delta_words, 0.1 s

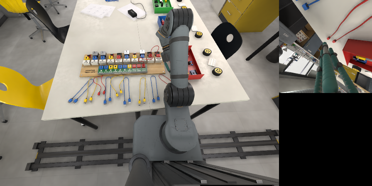R 248 611 409, 35 62 -70, -29 78 55, 25. Base. Head 0 63. Camera 699, 0 89 45, 100 0 0

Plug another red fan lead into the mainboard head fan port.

R right 1 down 27 near 10 tipnear 4 ccw 7 tipright 2 B500500500
